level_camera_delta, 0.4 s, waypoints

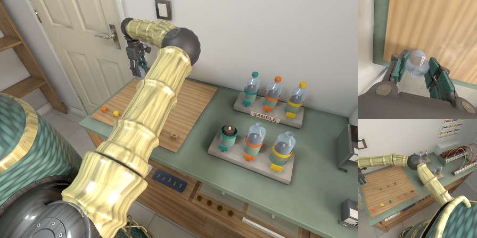R -243 566 966, 1 100 0, -47 1 -88, 48. Camera 627, -3 70 71, 100 5 0

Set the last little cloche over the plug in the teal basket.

R513485485500500501498
